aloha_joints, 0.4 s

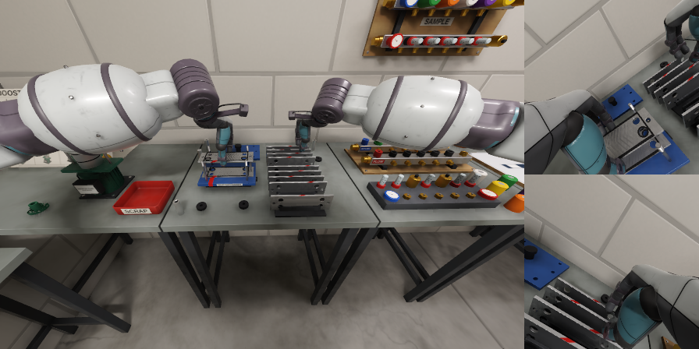R joints 131 47 -92 103 52 -67 65, 878 -171 908, 16 0 -99, 99 -1 16, 19, tips 21 38 153, 30 77 155, 5 77 155. L joints 128 44 -82 113 59 -85 66, 775 109 930, 1 3 -100, -100 2 -1, 53, tips 22 -19 153, 30 -92 154, 5 -92 155. Torso joints 269. Base. Head -1 37. Camera 267 -2 1230, 79 -2 -61, -2 -100 0
[2.229, 0.774, -1.427, 1.975, 1.027, -1.478, 1.158, 0.44, 0.022, -0.019, 0.153, 0.030, -0.092, 0.154, 0.005, -0.092, 0.155, 2.288, 0.823, -1.603, 1.804, 0.910, -1.168, 1.136, 0.16, 0.021, 0.038, 0.153, 0.030, 0.077, 0.155, 0.005, 0.077, 0.155, 0.269, 0.000, 0.000, 0.000, -0.025, 0.653]

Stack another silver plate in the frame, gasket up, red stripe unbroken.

[2.202, 0.776, -1.435, 1.980, 0.997, -1.463, 1.168, 0.32, 0.023, -0.034, 0.151, 0.029, -0.082, 0.153, 0.006, -0.086, 0.153, 2.262, 0.824, -1.606, 1.804, 0.884, -1.155, 1.147, 0.05, 0.021, 0.043, 0.153, 0.030, 0.068, 0.155, 0.005, 0.068, 0.155, 0.269, 0.000, 0.000, 0.000, -0.026, 0.654]
